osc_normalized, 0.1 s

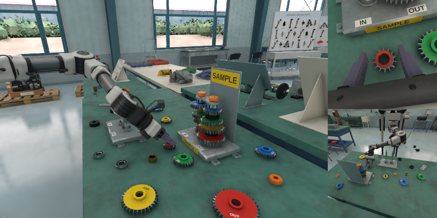R 761 -318 42, 68 -18 -72, -24 -97 1, 53. Base. Camera 382 -800 389, 56 75 -35, 79 -61 -3

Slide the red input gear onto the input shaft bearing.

[-0.005, 0.000, -0.009, 0.000, 0.000, 0.000, 0.04, 0.000, 0.000, 0.000]
